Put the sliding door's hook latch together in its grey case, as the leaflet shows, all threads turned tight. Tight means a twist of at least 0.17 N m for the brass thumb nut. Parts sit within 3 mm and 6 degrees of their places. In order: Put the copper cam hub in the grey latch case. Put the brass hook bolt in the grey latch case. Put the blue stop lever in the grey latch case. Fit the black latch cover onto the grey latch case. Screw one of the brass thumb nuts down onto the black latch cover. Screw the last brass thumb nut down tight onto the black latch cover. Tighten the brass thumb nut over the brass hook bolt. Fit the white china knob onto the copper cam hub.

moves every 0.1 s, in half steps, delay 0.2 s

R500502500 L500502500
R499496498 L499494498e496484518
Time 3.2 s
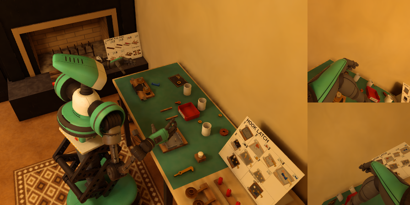C543 R507763502514521597594465494096t515488623i521606624m504606625r487607622l472604602e441838478 L451775647581525447442523422096t515512623i521394624m504394625r487393622l472396602e358843625

R497480497e509474490 L497478499e479462526
R497464497502500499500e510458492 L495462497502500499500e466438530
R497456499e510450492 L496456499e463428527
R500462500500500500500e506450492 L500464500e465430522
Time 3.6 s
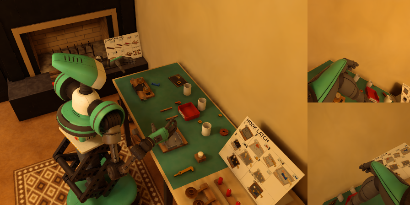C543 R507760501514521597594465494096t515488623i521606624m504606625r487607622l472604602e441837478 L451772646581525447442523422096t515512623i521394624m504394625r487393622l472396602e355840627

R503476501e506462492 L503480503498500501500e472444522
R503496503498500501500e508480491 L503500503e479468520
Re509492490 Le493488517
hold
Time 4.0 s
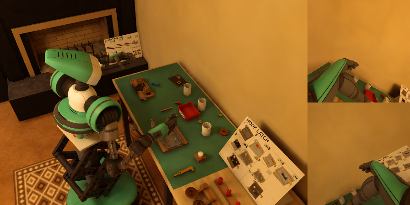C543 R507753501514520597594465494096t515488623i521606624m504606625r487607622l472604602e441828479 L451765646581525447442523422096t515512623i521394624m504394625r487393622l472396602e346826630

hold
hold
hold
Ri499500500m500496500
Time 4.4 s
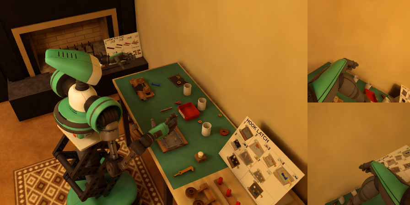C543 R507753502514521597594465494096t515488623i521606624m504606625r487607622l472604602e441828479 L451766647581524447442523422096t515512623i521394624m504394625r487393622l472396602e345827631

Ri497500500m500476497r500484501l500495502
Ri496500500m501449480r500456492l502471507
Ri495500500m502445456r502438465l506442491 L500502500
R500502500m502465456r503451448l507441464
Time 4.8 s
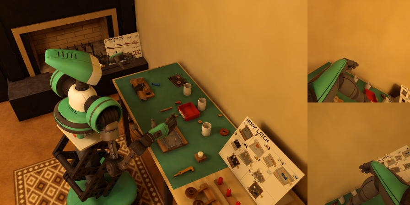C543 R507753502514521597594465494095t515488623i519606624m504591624r487598623l472601604e441828479 L451766647581524447442523422096t515512623i521394624m504394625r487393622l472396602e345827631

Rm501487472r503477457l505466455
Rr501496479l501493467
Rm500499495l500501486
Rr500501496l501500495
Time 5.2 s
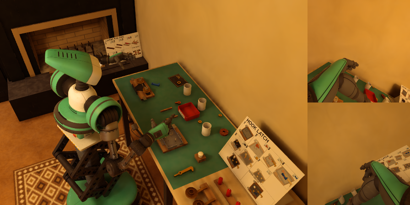C543 R507753502514521597594465494072t515488623i515605624m506544578r490539572l479538569e441828479 L451766647581524447442523422096t515512623i521394624m504394625r487393622l472396602e346827631

Rl500499497
Rr500500498
Rr500500499l500500499
hold
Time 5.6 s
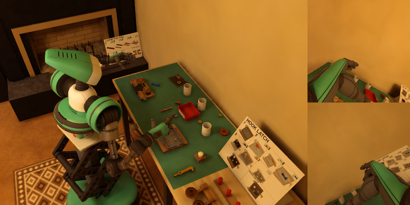C543 R507753502514521597594465494072t515488623i515605624m506544574r490540567l479539559e441828479 L451765647581524447442523422096t515512623i521394624m504394625r487393622l472396602e346827631

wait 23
R501500502i500498501
R506484519499500498500t500506502i500488502
R518468540499500496500t500511501i500483501
R538466574499498492500t500511501
R555474600498498488500t500511500i500490500
R567486617499498485500t500511500i500489500
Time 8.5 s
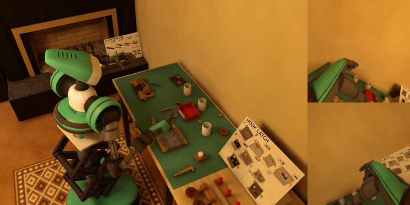C543 R510749507514521597593464494057t515496625i515591626m506544574r490540567l479539559e446826476 L451765646581524447442523422096t515512623i521394624m504394625r487393622l472396602e346826631

R572496619499498484500t500512500i500489500
R574502619498498482500t500512500i500495500
R574502619498498482500t500510500i500497500
R574504619497498480500t500510499i501487498m500500499r500500498l500500499
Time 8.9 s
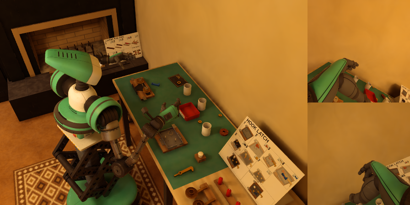C543 R523746530514521597589454497037t515509625i515578625m506544574r490540567l479539559e454823476 L451766647581524447442523422096t515512623i521394624m504394625r487393622l472396602e346827631

R571504622497496480500t500499500i500498500m500499500r500500499l500500501
R561504625491496480500t500501500l500500501
R548502630485496480500r500500501l500500501
R526500633476496479500
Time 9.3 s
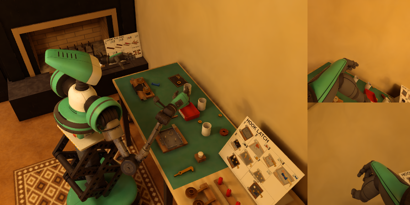C543 R537746554513521597582443502026t515517624i516572625m506543574r490540565l479539559e468817477 L451765646581524447442523422096t515512623i521394624m504394625r487393622l472396602e346827631

R503498634470494480500
R479500632463492483500
R466508623459492484500
R464530613453492486500
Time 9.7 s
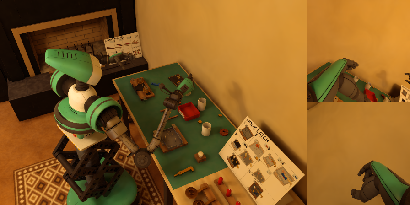C543 R541746578513534593574434514027t515517624i515576625m506543574r490540566l479539560e481806478 L451766646581525447442523422096t515512623i521394624m504394625r487393622l472396602e346827631

R469554603451490487500
R481580587448488490500
R490598571447484493500
R498610558445484493500 L500502500
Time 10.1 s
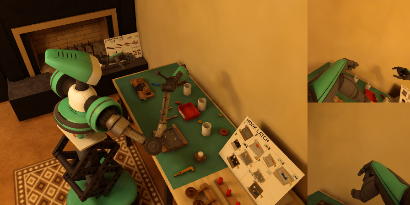C543 R535752601512560579566436539027t515517624i515576625m506543574r490540566l479539560e495792486 L451765647581524447442523422096t515512623i521394624m504394625r487393622l472396602e346827631

R503614547447482494500
R506616542448482496500
R508620542449482498500
R508622542451482499500
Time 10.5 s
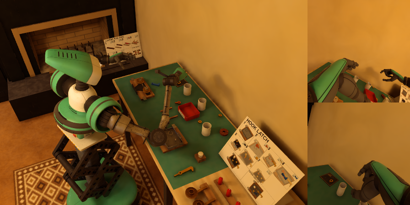C543 R534777613507587550556456570027t515517624i515576625m506543574r490540566l479539560e500790501 L451765647581524447442523422096t515512623i521394624m504394625r487393622l472396602e346826631

R508624544456482500500
R510626541460484501500
R508630542465484501500
R510630541473486503500
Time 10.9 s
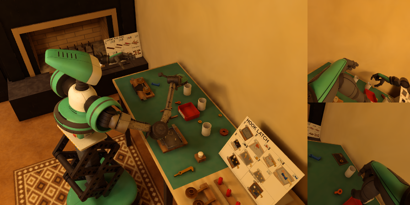C543 R536802621502598519546482587027t515517624i515576625m506543574r490540566l479539560e501791516 L451765647581524447442523422096t515512623i521394624m504394625r487393622l472396602e346826631

R507624540480488503500
R506600530487492500500
R504572520496494499500
R503538509
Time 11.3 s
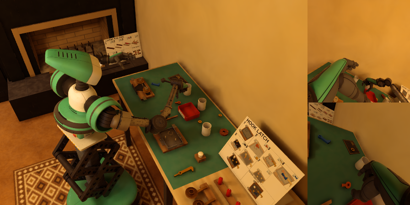C543 R538827628499600501538500593027t515517624i515576625m506543574r490540566l479539560e497795529 L451765647581525447442523422096t515512623i521394624m504394625r487393622l472396602e346826631

R501516504
hold
hold
hold
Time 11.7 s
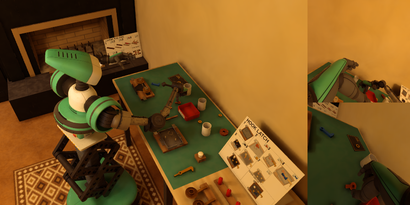C543 R538834630500600500536500593027t515517624i515576625m506543574r490540566l479539560e496796531 L451765647581524447442523422096t515512623i521394624m504394625r487393622l472396602e346826631

R501502497500502500500
R501506496500504500500
R503508495500506500500
R503508495500508500500
R503508495500508500500
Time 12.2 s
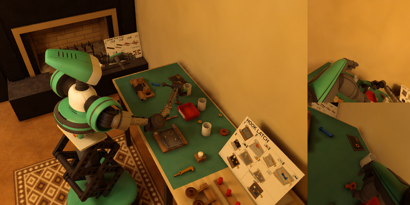C543 R538834629500600500538500593027t515517624i515576625m506543574r490540566l479539560e496796530 L451765647581524447442523422096t515512623i521394624m504394625r487393622l472396602e346826631

R500508494499508498500
R501510496499506498500
R501512497
R500514500
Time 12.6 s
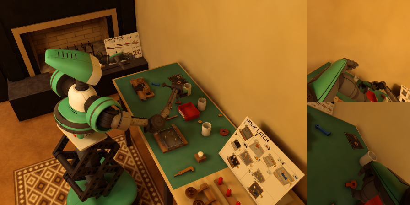C543 R539835628500600500543500590027t515517624i515576625m506543574r490540566l479539560e496797529 L451765647581524447442523422096t515512623i521394624m504394625r487393622l472396602e346826631

R500514500
R500512500
R500514500
R500514500
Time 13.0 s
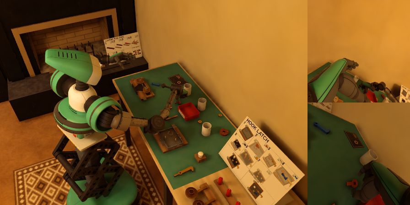C543 R539838628500600500543500590027t515517624i515576625m506543574r490540566l479539560e496798529 L451765647581524447442523422096t515512623i521394624m504394625r487393622l472396602e346826631

R500514500
R500512500
R498512501
R500512500
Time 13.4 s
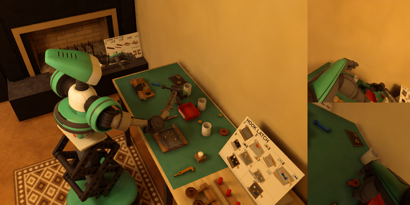C543 R539840628500600500543500590027t515517624i515576625m506543574r490540566l479539560e495799529 L451765647581524447442523422096t515512623i521394624m504394625r487393622l472396602e346826631

R500514500
R500514500
R500502500
hold
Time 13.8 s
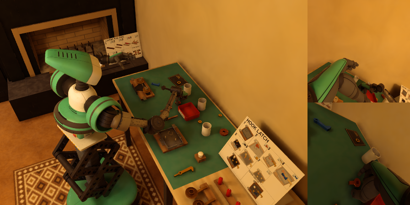C543 R539842628500600500543500590027t515517624i515576625m506543574r490540566l479539560e495799529 L451765647581524447442523422096t515512623i521394624m504394625r487393622l472396602e346826631

hold
hold
hold
hold
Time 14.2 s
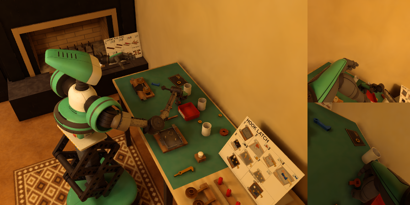C543 R539842628500600500543500590027t515517624i515576625m506543574r490540566l479539560e495799529 L451765647581524447442523422096t515512623i521394624m504394625r487393622l472396602e346826631

R500500500t500502500i500499500
R502498499500498500500t500506500i500495500
R502496499
Rt500505500i500495500m500501500
Rt500504500i500495500
Rt500504500i500495500
Rt500504500i500495500
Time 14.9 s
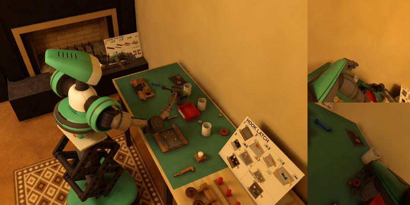C543 R539841628500600500542500591019t515523624i515572625m506543574r490540566l479539560e495799529 L451765647581524447442523422096t515512623i521394624m504394625r487393622l472396602e346826631

Rt500504500i500495500
Rt500505500i500495500
Rt500502500i500497500
Rt500505498i500495498m500500499r500500499l500500499
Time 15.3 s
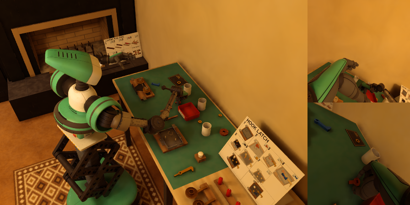C543 R539841628500600500542500591012t515528625i515566626m506544574r490540566l479539560e495799529 L451765647581524447442523422096t515512623i521394624m504394625r487393622l472396602e346826631

Rt500510497i501490497m500500497r500500497l501500497
Rt501515496i502486496
R500500500t501514496i502487496m500500497r500500497
R500484500t501515496i502486496m500500497r500500497l501500497
R499466498500498500500m500500497
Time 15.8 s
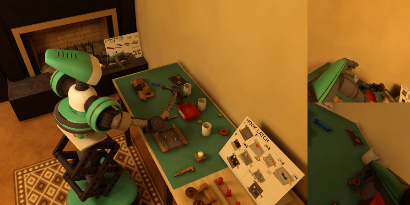C543 R539841628500600500542500591011t515529624i515564625m506544572r490540564l479539558e495799529 L451765647581524447442523422096t515512623i521394624m504394625r487393622l472396602e346826631

R499442490500486500500m500500497r500500497
R494430475501470502500m500500497r500500497l500500498
R487438448501456502500
R480460422501446502500t502514496m500500497r499501497l500500498
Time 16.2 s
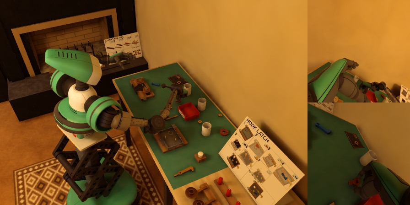C543 R539833627501600500537500593010t515529624i515564625m506544568r491540560l480539555e497796527 L451765647581524447442523422096t515512623i521394624m504394625r487393622l472396602e346826631

R478480408498440501500
R478490408499438503500m500500497l500501499
R479498412499436503500
R478502415499434503500
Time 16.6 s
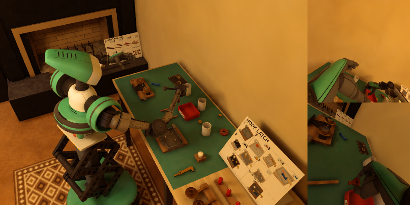C543 R535825612501600500501500600010t515529624i515564625m506544565r490540557l479539553e499795514 L451765646581524447442523422096t515512623i521394624m504394625r487393622l472396602e346826631

R478502417501434502500m500501499r500502499l500501499
R481502418501434502500
R480504416499434503500
R480502416497434503500
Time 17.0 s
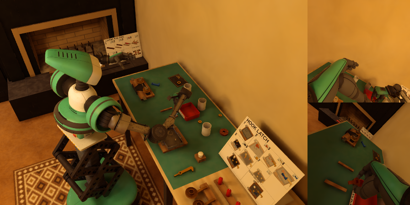C543 R531824595501600501457500591011t515529624i515564625m506545563r490541557l478541552e499794505 L451765647581524447442523422096t515512623i521394624m504394625r487393622l472396602e346826631

R478502417499434503500
R480504414499436503500
R478504410499436503500e502480468
R477504406499438503500e501476460
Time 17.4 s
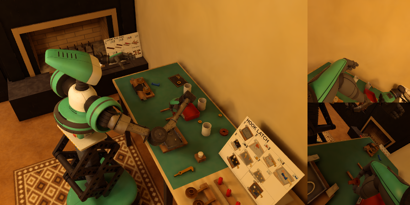C543 R527824579501600501422500563011t515529624i515564625m506545563r490542556l478541551e499792500 L451765647581524447442523422096t515512623i521394624m504394625r487393622l472396602e346826631

R476506405498442501500e500466449
R477510406498448501500e494466445
R481514424499462503500
R486520446497474503500
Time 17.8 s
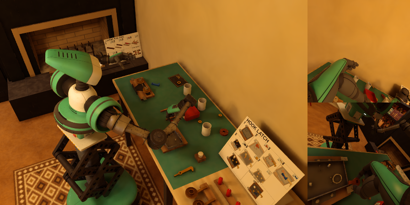C543 R522825560501600501403501526011t515529624i515564625m506545563r490542556l478541551e498787490 L451765647581524447442523422096t515512623i521394624m504394625r487393622l472396602e346827631

R493518473
R497508491498496501500
hold
R500502500
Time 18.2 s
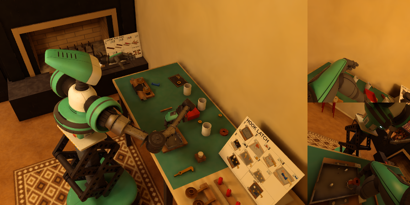C543 R520827551500600500401500511011t515529624i515564625m506545563r490542556l478541551e497786486 L451765646581524447442523422096t515512623i521394624m504394625r487393622l472396602e346826631

hold
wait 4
R500504500
hold
hold
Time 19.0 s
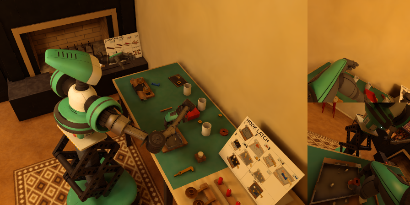C543 R520827551500600500401500511011t515529624i515564625m506545563r490542556l478541551e497786486 L451765647581524447442523422096t515512623i521394624m504394625r487393622l472396602e346826631

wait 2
R498504501500502500500
R499508503500504500500
R501512502500506500500
R501512504500506500500
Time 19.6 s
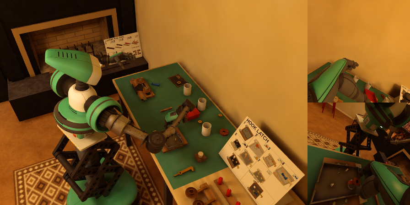C543 R520828551500600500401500512011t515529624i515564625m506545563r490542556l478541551e497786486 L451765647581524447442523422096t515512623i521394624m504394625r487393622l472396602e346826631

R501512504500506500500
R499512504500506500500
R501512502
R500512500
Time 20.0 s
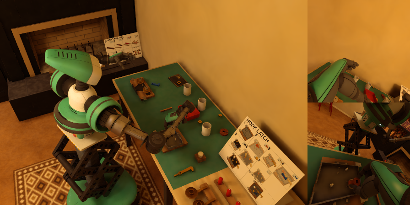C543 R520830552500600500401500515011t515529624i515564625m506545563r490542556l478541551e497787486 L451765647581524447442523422096t515512623i521394624m504394625r487393622l472396602e346826631

R500514500
R500514500
R500514500
R500512500
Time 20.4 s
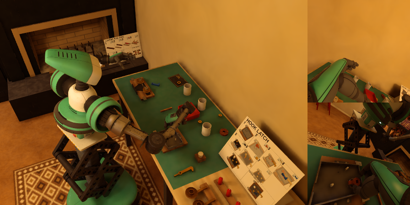C543 R520832552500600500401500517011t515529624i515564625m506545563r490542556l478541551e496787486 L451765647581524447442523422096t515512623i521394624m504394625r487393622l472396602e346826631

R500514500
R499514498
R499514498
R500512500
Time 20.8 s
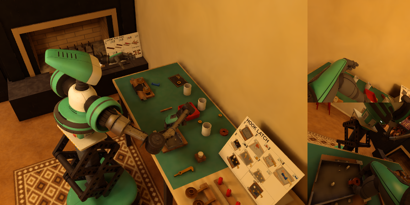C543 R520834552500600500401500517011t515529624i515564625m506545563r490542556l478541551e496788486 L451765647581524447442523422096t515512623i521394624m504394625r487393622l472396602e346826631

R500512500
R500502500
hold
hold
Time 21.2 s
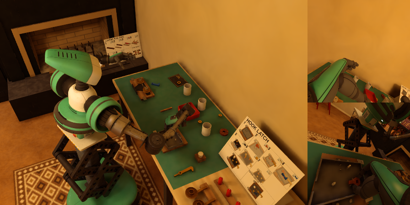C543 R520836552500600500401500517011t515529624i515564625m506545563r490542556l478541551e496788486 L451765646581524447442523422096t515512623i521394624m504394625r487393622l472396602e346826631

hold
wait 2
Rt501513497i502487496r500501499l500501500 L499500503
Rt500506498i501494498 L494482513506496506500
Rt500499500i500501500r500499500l500499500 L489462529515492512500
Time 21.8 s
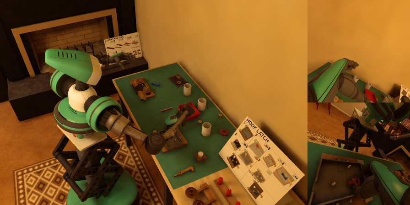C543 R520836552500600500401500517011t515529624i515564625m506545563r490542556l478541551e496788486 L451765647581524447442523422096t515512623i521394624m504394625r487393622l472396602e346826631

Rr500499500l500499500 L481452555526486521500
R500500500t500499500i500501500 L476454578535480528500
R500482500t500498500i500502500 L469462589543474534500
R500462500502502499500t500497500i500503500 L467474591548470535500
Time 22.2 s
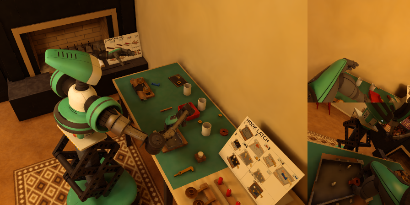C543 R520836552500600500401500517013t515527624i515566625m506545563r490542556l478541551e496788486 L449758655581539457445527421096t515512623i521394624m504394625r487393622l472396602e346816645

R499444498507512496500t500495500i500505500m500499505r500500503l501499502 L468486587549468534500
R497438497516522492500t500496500m500498507r500499503l501499505 L471494584551468531500
R496442493533534485500i500502500m500498507r500499507 L472498579552468529500
R495452491548540480500m500500506 L474502578553466526500
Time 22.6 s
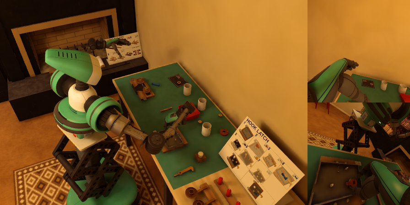C543 R520828552502600503402501522019t515524624i515570625m506544565r490542557l478540552e495784481 L442754674574566490453541421096t515512623i521394624m504394625r487393622l472396602e341800656

R493458492555540482500m500500505l500500502 L473506577553466525500
R492464496558538483500m500500502r500499503l500500502e423322421 L472512579549468521500
R496466499561542488500m500500502r500500502e417366441 L473528583546470518500
R499468498566544490500r500500502l500500502e414432445 L474542585546472516500
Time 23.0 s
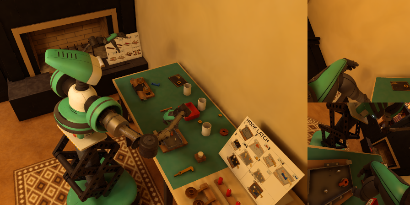C543 R520818551516595527410503544020t515522624i515571625m506543572r490541563l478540556e488764465 L437754689560575527461558429096t515512623i521394624m504394625r487393622l472396602e336794657

R504470499558540497500e425492445 L481544563536480513500
R504476501545532502500r500500501l501500501e441542450 L490536533523488507500
R501478504534524507500e452562457 L496528512513494502500
R499480509531522511500e457568466 L498530507509496501500
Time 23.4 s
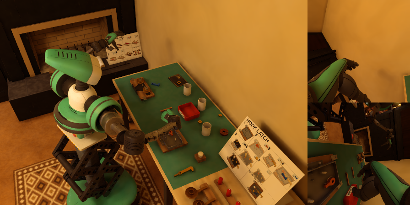C543 R520810553536574557428483567020t515522624i515571625m506543574r490540565l478539559e470751452 L431761707543567560465574442096t515512623i521394624m504394625r487393622l472396602e329794655

R501472523530530520500e465566476 L497522505504496501500
R505464539530538532500e477562487
R506468544524534534500e492540494 L498502501
R505482540517526526500e506526504
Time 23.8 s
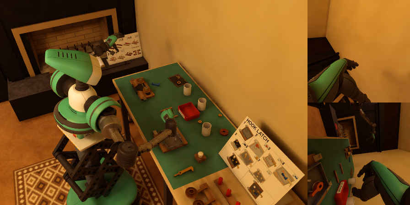C543 R520804556540565564445461574020t515522624i515571625m506543574r490540566l479540559e464764447 L431765709540564565466577445096t515512623i521394624m504394625r487393622l472396602e328797653

R503494527508514512500e505510503
R500502513503506503500e503506503
hold
R500502500
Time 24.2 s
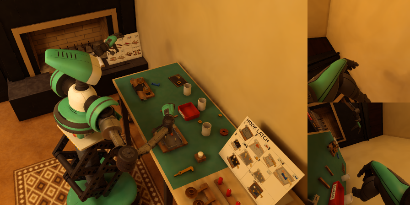C543 R521800563540565565464446576020t515522624i515571625m506543574r490540566l479540559e465768447 L430765709540564565466577445096t515512623i521394624m504394625r487393622l472396602e328796653

hold
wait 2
L499506503
hold
hold
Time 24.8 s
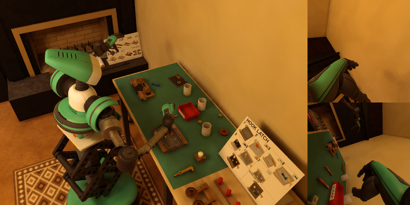C543 R521800563541564565464446576020t515522624i515571625m506543574r490540566l479540559e464768447 L430765709540564565466577445096t515512623i521394624m504394625r487393622l472396602e328796653

hold
B500500499
B501500494
B502501485
B504502475
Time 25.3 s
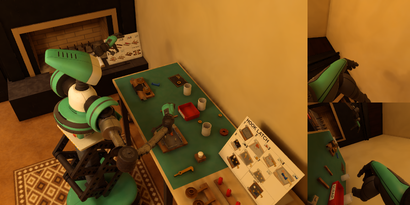C543 R521800562541564565464446576020t515522624i515571625m506543574r490540566l479540559e464768447 L431765709541564565466577445096t515512623i521394624m504394625r487393622l472396602e328796653

B505502465
B507503457
B508503448
B509504441
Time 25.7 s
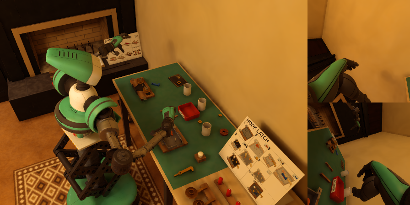C543 R523800554546564561470446579020t515522624i515571625m506543574r490540566l479540559e459768444 L444765707545564562462577448096t515512623i521394624m504394625r487393622l472396602e335796658

B510503434
B511504428
B512504422
B513505418
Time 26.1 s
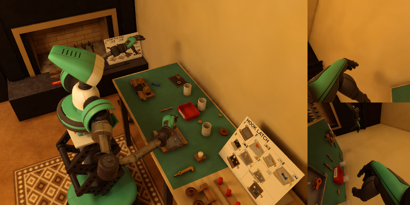C543 R524800531557564551486446583020t515522624i515571625m506543574r490540566l479540559e438768435 L476765696557564552453577456096t515512623i521394624m504394625r487393622l472396602e363796670

B513505415
B513505413
B513504411
B514504411
